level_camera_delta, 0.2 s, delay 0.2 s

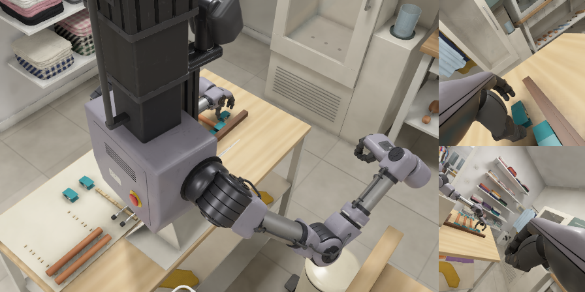R 495 1088 1015, -18 87 46, -32 -50 80, 0, tips 14 40 124, 21 50 125, 5 50 124, -12 41 60, -27 39 55. L 97 1388 1518, 8 100 4, -61 8 -79, 62, tips 15 -7 124, 24 -83 126, 5 -83 125, -11 -40 65, -27 -38 58. Base. Camera 2231, 4 73 69, 100 -5 0

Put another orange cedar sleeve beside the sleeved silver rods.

R500500500500500500501t502504499i500498499m500499500r500500500l500500500 L456463455499478501497t500497500i500500500m500500500r500500500l500500501
